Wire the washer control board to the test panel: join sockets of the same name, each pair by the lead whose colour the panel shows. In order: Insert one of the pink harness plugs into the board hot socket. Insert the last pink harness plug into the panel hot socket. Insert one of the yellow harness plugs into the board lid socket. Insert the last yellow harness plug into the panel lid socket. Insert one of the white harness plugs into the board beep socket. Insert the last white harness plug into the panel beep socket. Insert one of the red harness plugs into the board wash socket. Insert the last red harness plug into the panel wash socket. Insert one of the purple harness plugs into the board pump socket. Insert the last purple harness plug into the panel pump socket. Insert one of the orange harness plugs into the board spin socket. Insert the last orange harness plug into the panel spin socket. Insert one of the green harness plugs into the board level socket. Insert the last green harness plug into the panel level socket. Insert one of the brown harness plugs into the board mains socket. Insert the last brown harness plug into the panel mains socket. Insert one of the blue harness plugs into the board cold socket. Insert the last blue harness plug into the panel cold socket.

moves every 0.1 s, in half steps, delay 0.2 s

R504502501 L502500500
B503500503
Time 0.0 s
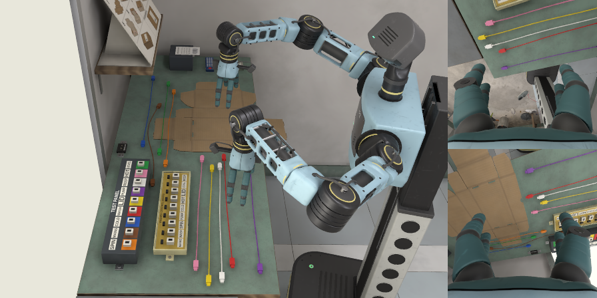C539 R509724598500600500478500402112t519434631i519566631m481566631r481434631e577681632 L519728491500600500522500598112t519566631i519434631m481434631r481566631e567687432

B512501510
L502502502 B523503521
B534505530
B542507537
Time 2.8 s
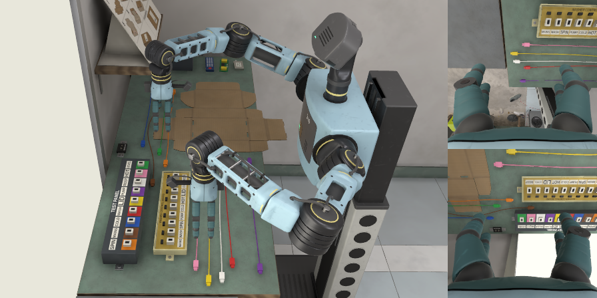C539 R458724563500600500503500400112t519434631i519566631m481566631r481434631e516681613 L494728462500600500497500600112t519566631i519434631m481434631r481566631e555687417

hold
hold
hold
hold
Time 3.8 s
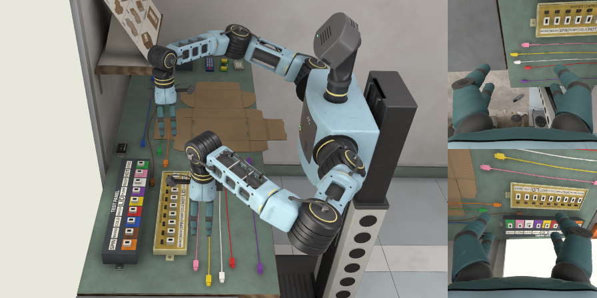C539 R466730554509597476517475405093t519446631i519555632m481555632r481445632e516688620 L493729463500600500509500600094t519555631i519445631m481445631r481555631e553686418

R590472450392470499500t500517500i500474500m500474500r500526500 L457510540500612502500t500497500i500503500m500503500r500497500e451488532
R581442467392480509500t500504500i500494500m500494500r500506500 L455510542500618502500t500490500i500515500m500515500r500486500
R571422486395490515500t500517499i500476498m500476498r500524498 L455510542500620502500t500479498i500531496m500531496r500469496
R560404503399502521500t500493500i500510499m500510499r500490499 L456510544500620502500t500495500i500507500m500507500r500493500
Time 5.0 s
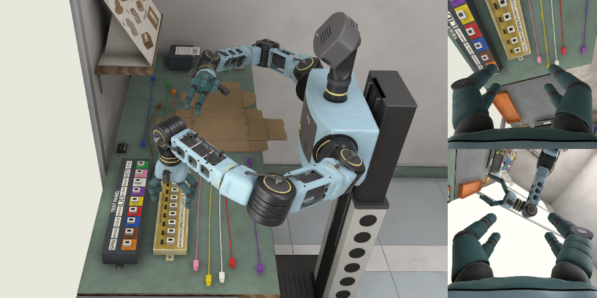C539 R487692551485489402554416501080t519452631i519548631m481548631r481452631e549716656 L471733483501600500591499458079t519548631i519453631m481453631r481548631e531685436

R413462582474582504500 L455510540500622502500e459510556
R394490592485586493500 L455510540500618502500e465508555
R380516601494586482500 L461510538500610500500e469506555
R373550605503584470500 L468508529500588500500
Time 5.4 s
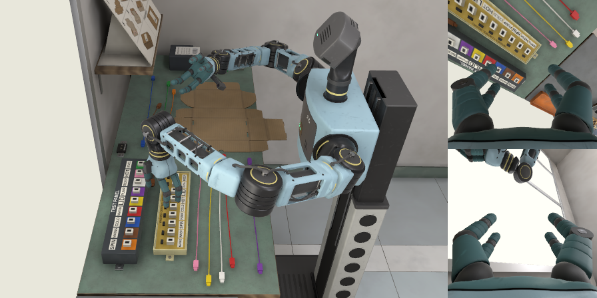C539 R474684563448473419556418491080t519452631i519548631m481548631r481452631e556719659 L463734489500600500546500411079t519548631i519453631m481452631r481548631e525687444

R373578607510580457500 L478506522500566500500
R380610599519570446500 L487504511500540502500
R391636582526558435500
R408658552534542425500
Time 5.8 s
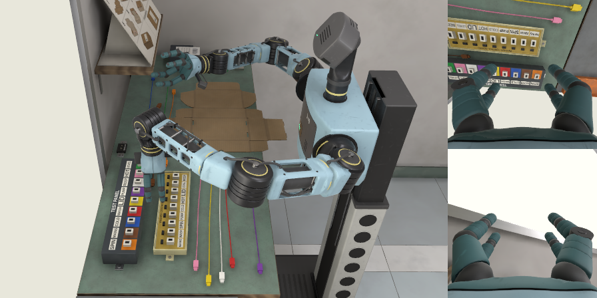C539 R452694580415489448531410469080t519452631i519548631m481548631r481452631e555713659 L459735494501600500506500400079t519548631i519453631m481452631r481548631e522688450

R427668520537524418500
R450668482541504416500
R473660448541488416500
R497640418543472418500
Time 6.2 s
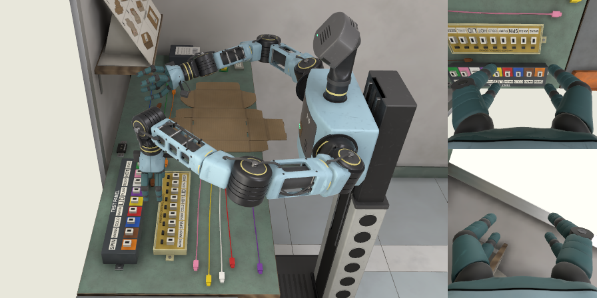C539 R439716587410526465493412453080t519452631i519548631m481548631r481452631e548711657 L458735494500600500502500400079t519548631i519453631m481452631r481548631e521688450

R515618396543460422500
R532588383544450428500
R544564378544444434500
R554534383545440442500
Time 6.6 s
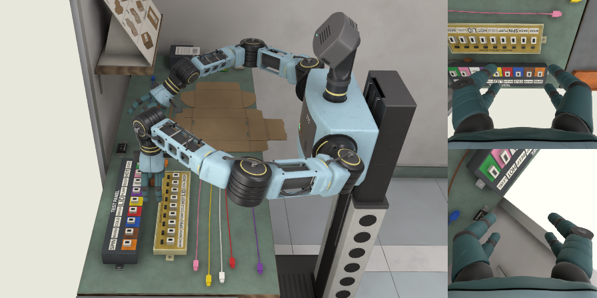C539 R439741572441573466466439429080t519452631i519548631m481548631r481452631e528710642 L458735494500600500503500400079t519548631i519453631m481452631r481548631e522688450

R559512392546440448500
R560488408548442454500 L504502500
R559470421548446458500
R557448437551450463500
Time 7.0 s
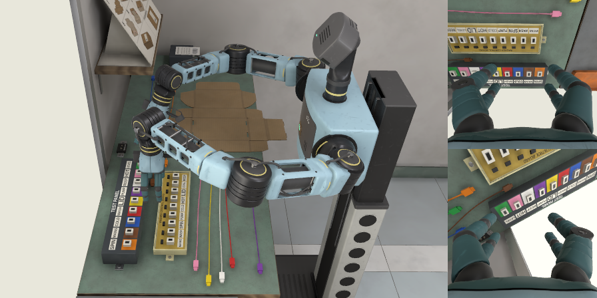C539 R447745555477594473479468408080t519452631i519548631m481548631r481452631e515705622 L458735493500600500503500400079t519548631i519453631m481452631r481548631e522688450

R552434449550456470500
R537444469536470481500
R523466484521484490500
hold
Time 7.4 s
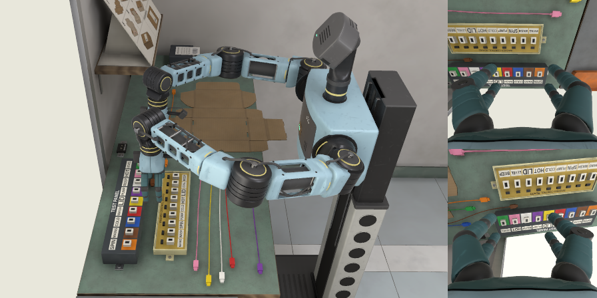C539 R456737546498600496500496400080t519452631i519548631m481548631r481452631e511696602 L458735493500600500503500400079t519548631i519453631m481452631r481548631e522688450

R504498504504498500500
hold
hold
hold
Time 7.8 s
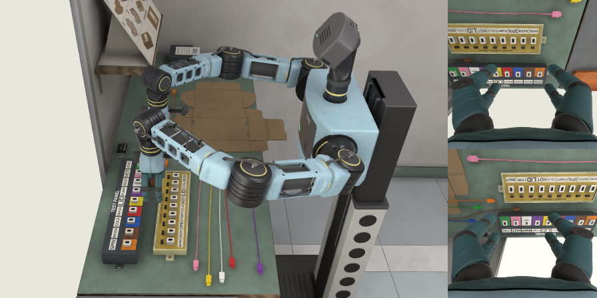C539 R457735546500600500503500400080t519452631i519548631m481548631r481452631e511695599 L458735494500600500503500400079t519548631i519453631m481452631r481548631e522688450

hold
R504502502
R506502503 L506502501
hold
hold
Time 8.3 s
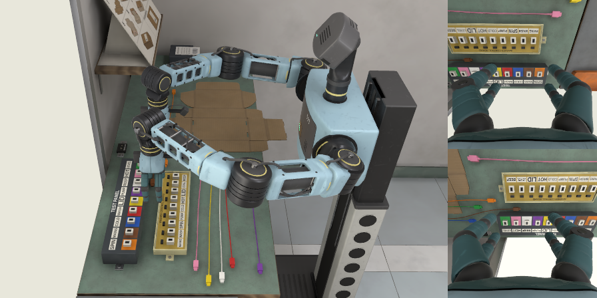C539 R457735546500600500503500400080t519452631i519548631m481548631r481452631e511695599 L458735493500600500503500400079t519548631i519453631m481452631r481548631e522688450

hold
hold
R513502515500510500500t500507500i500494500m500494500r500506500
R527502532502524502500t500513500i500488500m500488500r500512500
R550502562504548502500t500513500i500488500m500488500r500512500 L502500502
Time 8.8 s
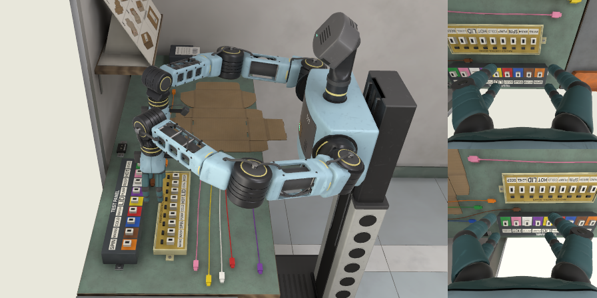C539 R457735546500600500503500400080t519452631i519548631m481548631r481452631e511695600 L459735493500600500503500400079t519548631i519453631m481452631r481548631e522688450

R568504588508568501500t500512500i500488500m500488500r500512500e521502605
R584516607510586503500t500512500i500488500m500488500r500512500
R588534613510598503500t500512500i500488500m500488500r500512500
R587566605512604505500t500505500i500489500m500489500r500511500
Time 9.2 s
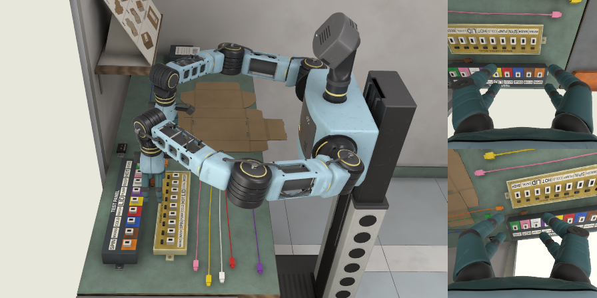C539 R464736555498600503477502403051t519467631i519535631m481535631r481465631e513696615 L459735493500600500503500400079t519548631i519453631m481452631r481548631e522688450

R580594593513606507500t500505500i500495500m500495500r500505500
R574620584513606507500t500501500i500499500m500499500r500501500
R569632578511606509500t500508498i500490497m500490497r500510497
R563632575511602511500t500501500i500499500m500499500r500501500
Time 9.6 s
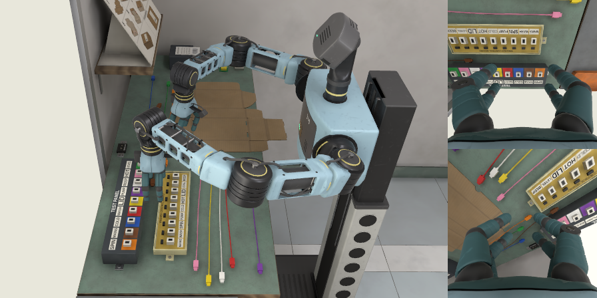C539 R477746572498599510429505430032t519476631i519524631m481524631r481476631e520702632 L459735494500600500503500400079t519548631i519453631m481452631r481548631e522688450

R556624571511594513500t500506498i500489497m500489497r500511497e543540550
R543600558509576511500t500498501i500502501m500502501r500498501e533530535
R530574544507556509500t500498501e524520524
R518544527503534506500
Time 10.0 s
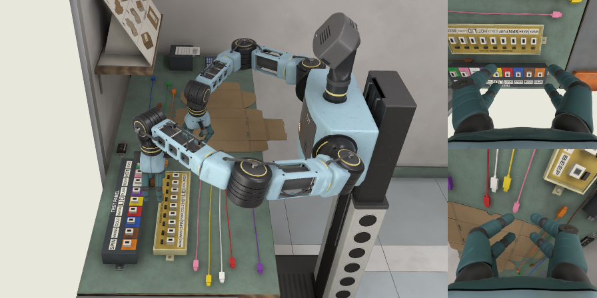C539 R486766584499599517403503478021t519481630i519518630m481518630r481482630e527709641 L459735494500600500503500400079t519548631i519453631m481452631r481548631e522688450

hold
hold
hold
hold
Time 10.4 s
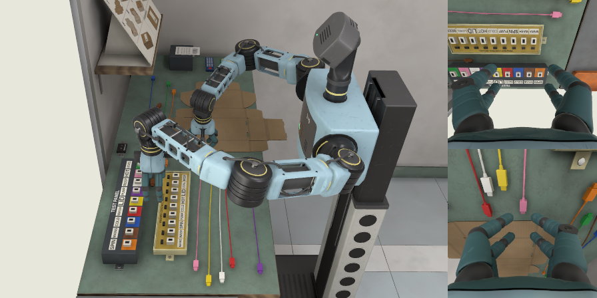C539 R489773588499598518400500497027t519478631i519521631m481521631r481479631e529711643 L459735494500600500503500400079t519548631i519453631m481452631r481548631e522688450

hold
hold
R500502498
hold
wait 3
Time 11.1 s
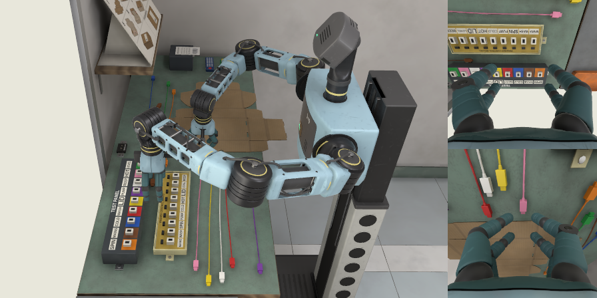C539 R489773588499598518400500497027t519478631i519522631m481522631r481478631e529711643 L459735494500600500503500400079t519548631i519453631m481452631r481548631e522688450

R500516504504502500500t500502499i500497499m500497499r500503499
R501532508506502499500t500506499i500491498m500491498r500509498
R499554512508502499500t500502499i500497499m500497499r500503499
R499566516506502499500t500499501i500501501m500501501r500499501
R499562514
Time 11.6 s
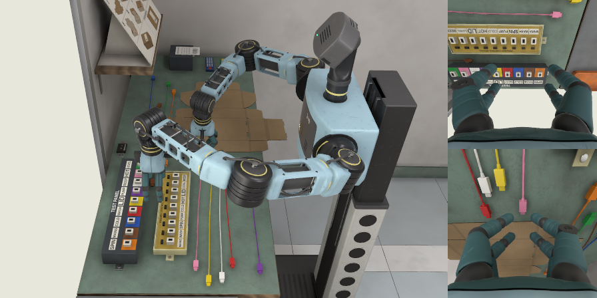C539 R489776589500598520400500498019t519482630i519517630m481517630r481483630e529712642 L459735494500600500503500400079t519548631i519453631m481452631r481548631e522688450

R501548512t500503501i500498501m500498501r500502501
R501528508t500505500i500496500m500496500r500504500
R502516504t500506500i500495500m500495500r500505500
Rt500506500i500495500m500495500r500505500
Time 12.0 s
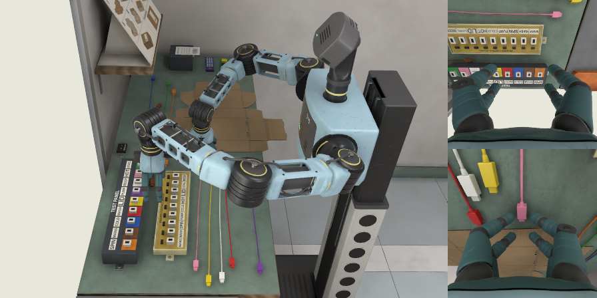C539 R488785591501597522400501499020t519482631i519518631m481518631r481482631e529716642 L459735494500600500503500400079t519548631i519453631m481452631r481548631e522688450

Rm500496500r500504500
Rt500507497i500491497m500492497r500508497
R500504500t500517492i500475488m500477488r500523488
R500492500t500525486i500464477m500467478r500533478
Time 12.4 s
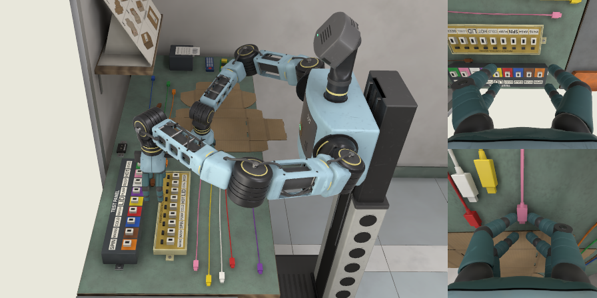C539 R489786591500598522400501499013t518486632i519514631m481513631r481487631e529716642 L459735494500600500503500400079t519548631i519453631m481452631r481548631e522688450

R502474500t500522488i500468480m500475484r500525484
R503446494498500500500t500519491i500471484m500480488r500520488
R505424486490500501500t500513495i500480490m500488494r500512494
R505416463472500500500t500508497i500486494m500494497r500506497e507468513
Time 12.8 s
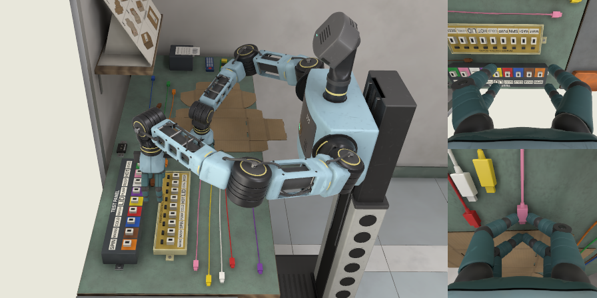C539 R488784592500598522400501499008t518488630i519513631m481505628r481495628e529715642 L458735494500600500503500400079t519548631i519453631m481452631r481548631e522688450

R505420439454500500500t500510496i500483492m500491496r500509496 L506500499t500494500i500507500m500507500r500493500
R504432413434500498500t500513495i500480491m500489494r500511494 L517494507500500504500t500487500i500513500m500513500r500487500
R507440395419500497500t500514494i500478489m500486493r500514493 L536484517501500508500
R508446385409498498500t500516493i500476487m500484491r500516491 L565466536499500516500t500488500i500512500m500512500r500488500
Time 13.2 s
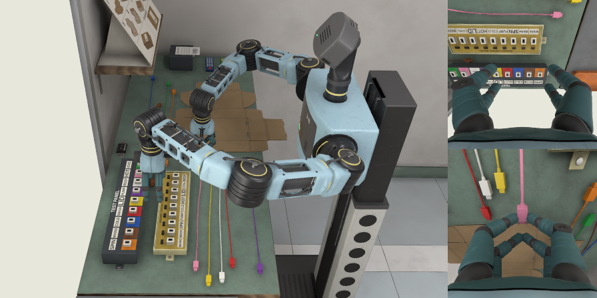C539 R489773587500599511400500499009t518487631i519513631m481506628r481494628e531711644 L459735494500600500503500400077t519547631i519453631m481453631r481547631e522688450

R507446379405498498500t500517492i500474486m500482490r500518490 L595450552500500522500t500488500i500512500m500512500r500488500
R507448377403500498500i500473485m500481489r500519489 L618438566498500528500t500488500i500512500m500512500r500488500e537460461
R505448377403500498500m500482489r500518489 L633430573499500532500t500497499i500505499m500505499r500495499e536452471
R505450377402500499500 L637430578499498534500t500486496i500522494m500522494r500478494e531446485
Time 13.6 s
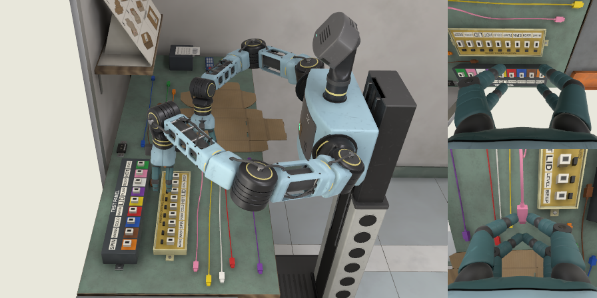C539 R490764569502594467400501498009t518488630i519513631m481505628r481495628e535712648 L466731498493600499503500400047t519531631i519468631m481468631r481532631e525685445

R505452379402500499500 L634432581501498534500t500496499i500506499m500506499r500494499e522444504
R504456381405502498500 L614446588501500532500t500484495i500523492m500523492r500477492e509444529
R502460387411502498500 L588464593501500530500t500504502i500496502m500496502r500504502
R500468408428504498500 L558484585500500524500i500493503m500493503r500507503
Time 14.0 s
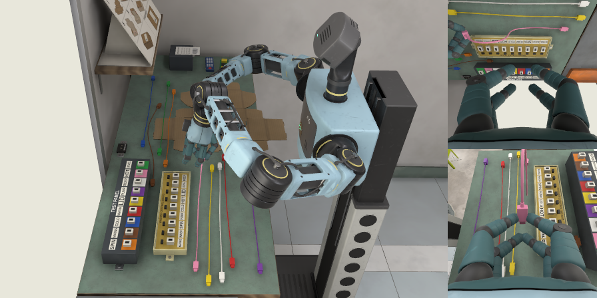C539 R491754545504560420400501496009t518488630i519513631m481505628r481495628e538722648 L489718512471596499504500400019t519519629i519484629m481484629r481516629e531675442

R500478432444504499500 L530498572499500516500t500508503
R501488460 L514504545501500510500i500493502
R502496478482502500500
Rt500514494i500477488m500486492r500514492
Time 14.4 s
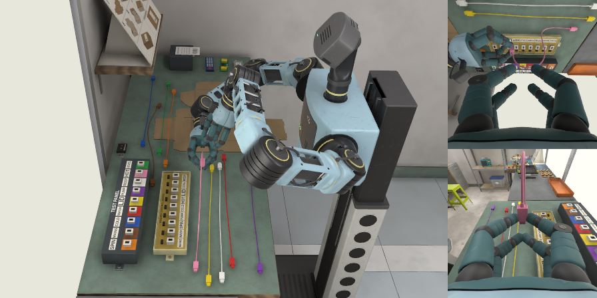C539 R491748531504526404400501496009t518488630i519513631m481505628r481495628e538733642 L497715525459591498504499400026t519522631i519480631m481480631r481520631e528670451

Rt500509497i500484493m500493497r500507497
Rt500507498i500487495m500496499r500504499
R502500500m500496498r500504498
hold
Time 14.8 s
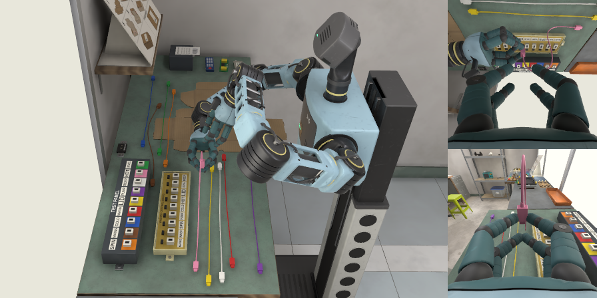C539 R491747529503522402400501497009t518487631i519513631m481506628r481494628e539735641 L497715527458591499504500400028t519522631i519478631m481479631r481522631e528670452

Ri500488495m500496498r500504498
Rt500507497
Ri500489496 L502502498
Rr500503499
hold
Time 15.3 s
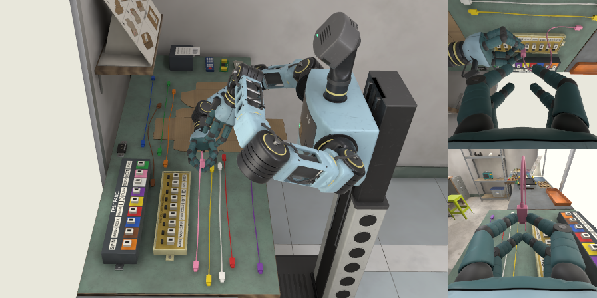C539 R491747529503521402400501497010t518487631i519513631m481506628r481494628e539735642 L497715527458591499504500400028t519522631i519478631m481479631r481522631e528670452

Ri500488495r500504498
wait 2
L494518499t500498500i500504499m500504499r500496499
L484538497500500498500t500491497i500515495m500515495r500485495
L470566497t500497499i500506498m500507498r500493498
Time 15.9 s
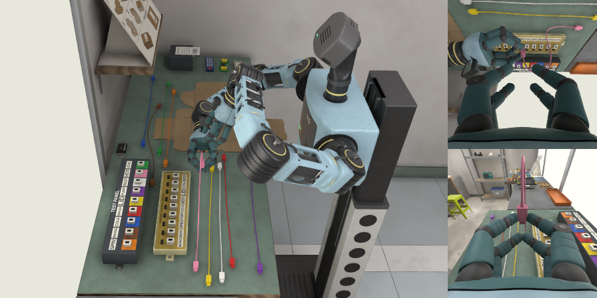C539 R491747529503521402400501497010t518487631i519513631m481506628r481494628e539735642 L497715527458591499504500400028t519522631i519478631m481479631r481522631e528670452

L459586496502498498500t500490497i500516494m500516494r500484494
L459592496t500503502i500493503m500493503r500507503e482538500
L463588495i500492503r500508503e484534501
L474568496500500500500
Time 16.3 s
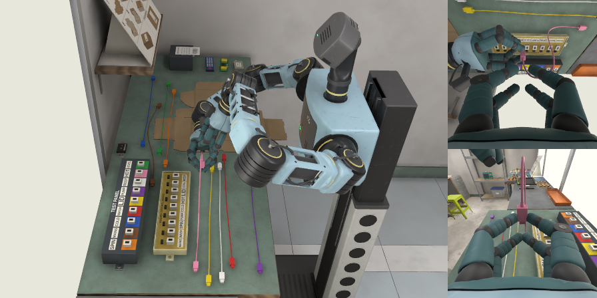C539 R491747529503521402400501497010t518487631i519513631m481506628r481494628e539735642 L492725526459591498504500400007t519514629i519491627m481491627r481509627e525676451

Ri500487495m500495498r500505498 L484548497t500497501i500501502m500502502r500498502
L490528499i500503500m500505500r500496500
L496516498t500495500i500504500r500495500
Lt500495500i500505500m500505500r500495500
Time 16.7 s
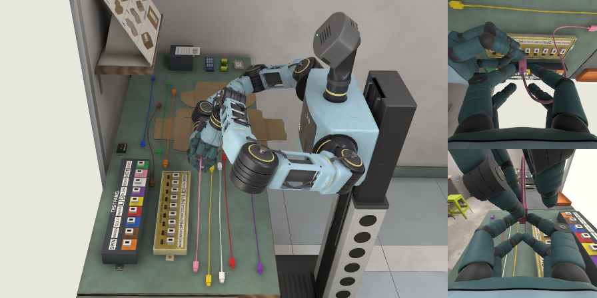C539 R491747529503521402400501497010t518487631i519513631m481506628r481494628e539735642 L488736526459591498504500400018t519517631i519483631m481484632r481516631e523679452

Lt500496500
Lt500499500i500501500m500501500r500499500
Rt500506498i500490496m500496498r500504498 Lt500492496i500512494m500512494r500489494
Rt500502500i500497499m500499500r500501500 L502502500t500485492i500522488m500522488r500479488
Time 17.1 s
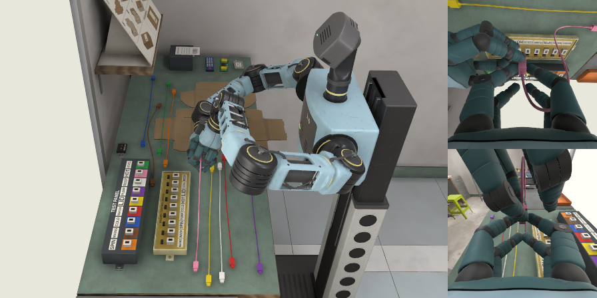C539 R491747529503521402400501497010t518487631i519513631m481506628r481494628e539735642 L487737526459591498504500400010t519512631i519487631m481489631r481511631e523680452

R502500504t500499500i500501500m500501500r500499500 Lt500485492i500523488m500521488r500479488
R502498518500500502500t500497500i500503500m500503500r500497500 Li500523488
R503494536502498504500t500495500i500505500m500505500r500495500e512482521 Lt500484492i500525486m500520487r500480488
R503490562507496511500t500493500i500507500m500510501r500490501e521468536 Lt500483491i500527484m500522486r500478486
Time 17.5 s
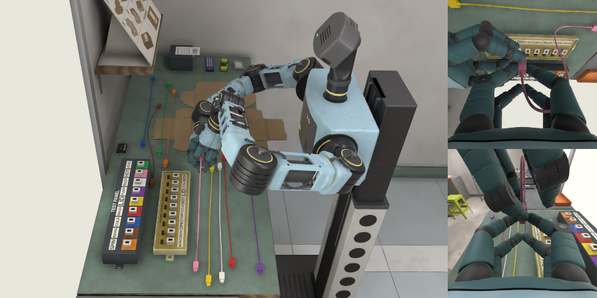C539 R491747530503521402400501497013t518486631i519515631m481507629r481493629e539735642 L487737526459591498504500400006t519510630i519488630m481495629r481506628e523680452

R505488582516492521500t500495500m500510502r500490502 Lt500482491i500528483m500523485r500477485
R510488589529486536500t500497500m500510502r500491502
R514490587540482549500r500494501 L502504500t500479488i500533478m500527480r500472481
R517494581549478558500t500499500r500496501 L498518500t500472482i500541467m500535470r500465470
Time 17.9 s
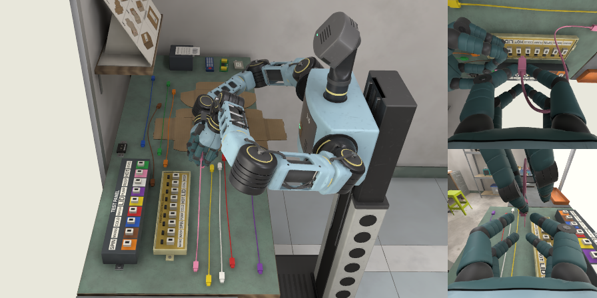C539 R491746538503525403400496495025t518479631i519520631m481515630r481485630e542731646 L487737526459591499504500400006t519510630i519488630m481495628r481506628e523680452

R517498577554474562500 L492540503t500472481i500542466m500536468r500464469
R516498573556470563500r500498500 L478574506500502502500t500471481i500542465m500537467r500464468
R516498573556466561500m500501500 L463602509i500542464
R516498571557460557500r500499500 L439614511
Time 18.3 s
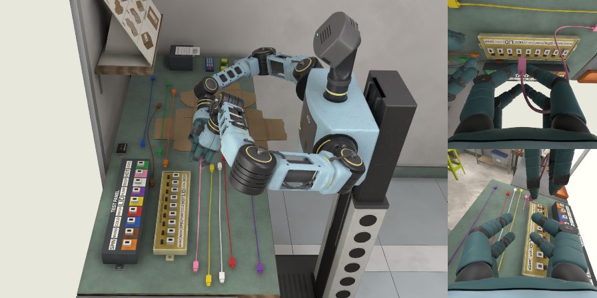C539 R493745551503547412406471481028t518478631i519522631m481521631r481479631e546721653 L486739526459591498504500400005t519510629i519489630m481496628r481505628e523681452

R518500571559456555500 L419614511500502502500e475554536
R518500571561454551500 L410600508
R518500571560452549500 L412584502
R518498571562448545500 L430560498500502504500
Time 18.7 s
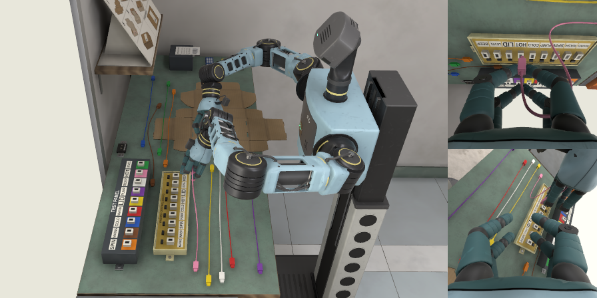C539 R496745565499574433429452448028t518478631i519522631m481522631r481478631e549713657 L476757528459591498504500400005t519509629i519489630m481496628r481505628e518691458

R520498571562446539500 L452540498
R520500571563442533500 L474522498
R518500569565442528500
R518500567562442525500
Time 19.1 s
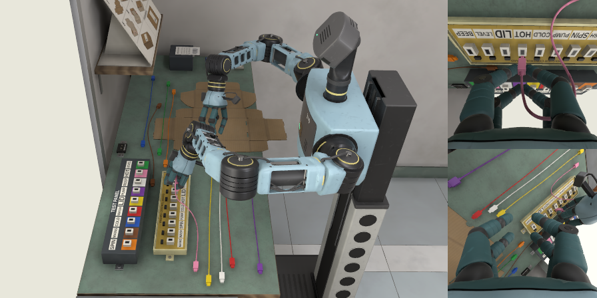C539 R499745577493591459459460418028t518478631i519522631m481522631r481478631e549710657 L465767529458591498503500400005t519509629i519489630m481496628r481505628e516696462

R517500561558446521500 L500502498
R514502549550454516500
R511502537537466513500
R508502521523480508500
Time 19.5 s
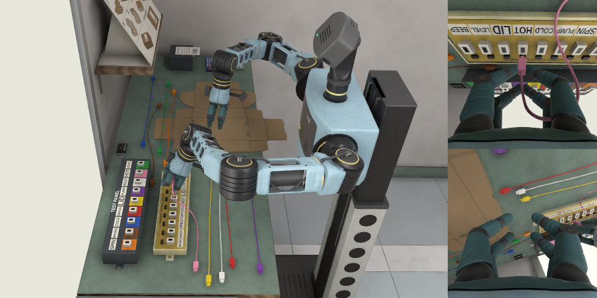C539 R501745587489598484487483402028t518478631i519522631m481522631r481478631e548709657 L464767529458591499503500400005t519509629i519489630m481496628r481505628e516696462

hold
hold
hold
hold
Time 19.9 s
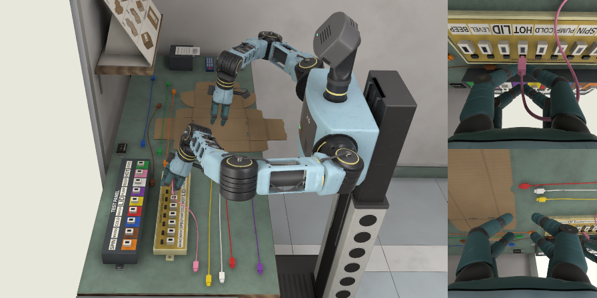C539 R502745592485599498502499400028t518478631i519522631m481522631r481478631e548708657 L464767529458591499503500400005t519509629i519489630m481496628r481505628e516696462

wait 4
L502514496504502500500
L499526494508502497500
L499532494508502497500
L500528496
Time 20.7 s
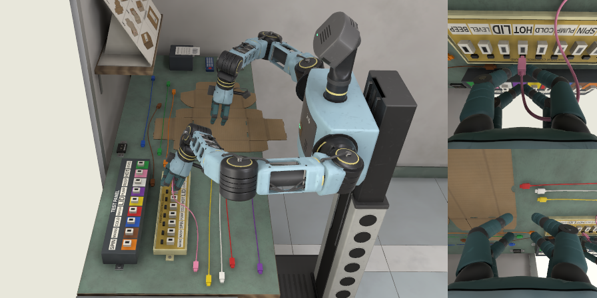C539 R502745592485599499503499400028t518478631i519522631m481522631r481478631e548708657 L464768529458591500502501400005t519509629i519489630m481496628r481505628e516697461

L502522498
L502520498
L504518498
L504520498
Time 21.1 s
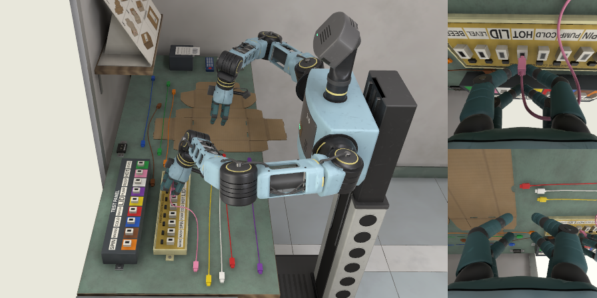C539 R502745592485599499503499400028t518478631i519522631m481522631r481478631e548708657 L463772528459591503502504400005t519509629i519489630m481496628r481505628e516700460

L504520496
L502522496
hold
R500502496
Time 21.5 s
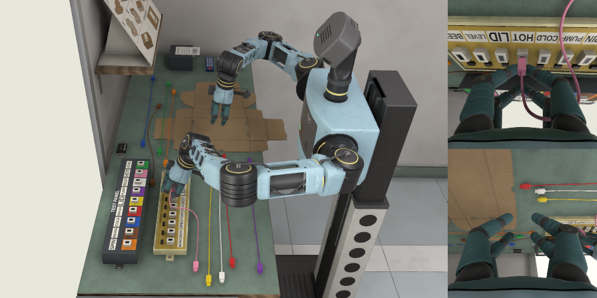C539 R502745592485599499503499400028t518478631i519522631m481522631r481478631e548708657 L464774528459591503502504400005t518509629i519489630m481496628r481505628e516701460

L502518496
hold
hold
L502510496
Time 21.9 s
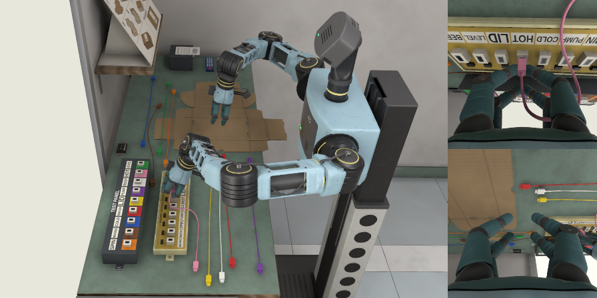C539 R502745592485599499503499400028t518478631i519522631m481522631r481478631e547709657 L464775528459591503502504400005t518509629i519489630m481496628r481505628e516701461

hold
L502512496
L502520496
L501530494
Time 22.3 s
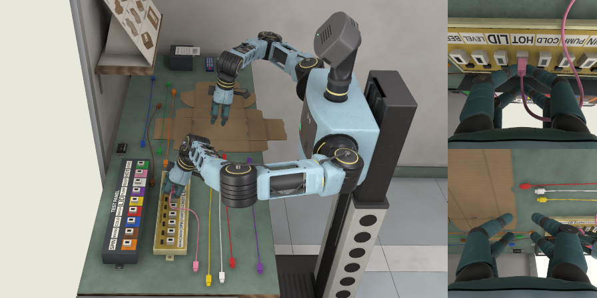C539 R502745592485599499503499400028t518478631i519522631m481522631r481478631e547708657 L464775528459591503502504400005t518509629i519489630m481496628r481505628e516701461

L501530494
L501528494
L502516496
L502506498e500492502
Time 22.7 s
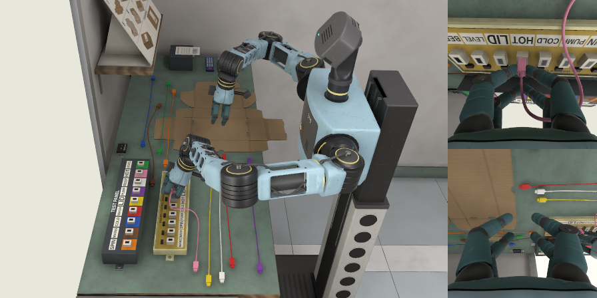C539 R503745592484599499503499400028t518478631i519522631m481522631r481478631e547708657 L464776528459591503502504400005t518509629i519488630m481496628r481505628e516702461

L502504498
L502504498
hold
hold
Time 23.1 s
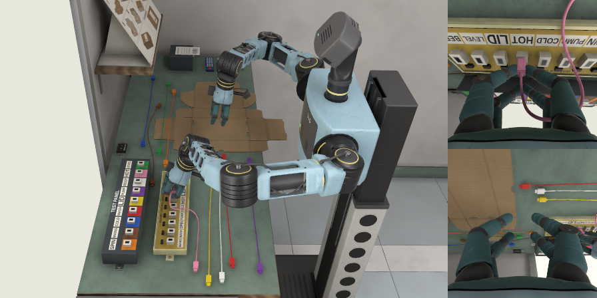C539 R502746592485599499503499400028t518478631i519522631m481522631r481478631e547709657 L464776528459591503502504400005t518509629i519488629m481496628r481505628e516701461

Li500542466m500536468
Lt500480489i500534478m500527480r500472480
L504500498t500496498i500513494m500506496r500493496
L510488497t500508502i500496501m500489502r500511502
L520464496t500509502i500494501m500487502r500513503
